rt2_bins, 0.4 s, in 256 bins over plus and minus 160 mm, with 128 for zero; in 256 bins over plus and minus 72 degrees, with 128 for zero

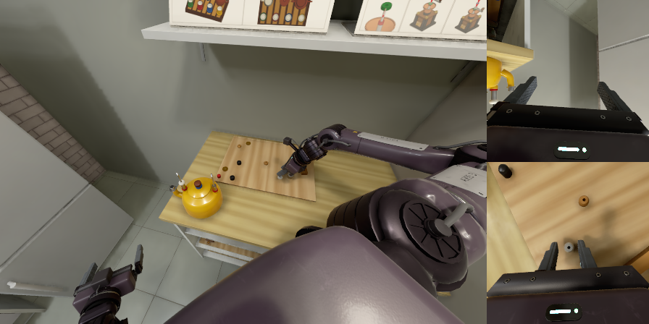R 398 -461 66, 41 16 -90, 35 -94 -1, 35. L 426 201 86, 88 -9 -47, 16 98 9, 110. Base. Head -35 48. Camera 117 -48 647, 55 -38 -74, -57 -82 0

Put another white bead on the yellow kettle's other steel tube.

0 128 128 116 128 128 128 174 128 128 128 128 128 128 0 128 128 128 128 128
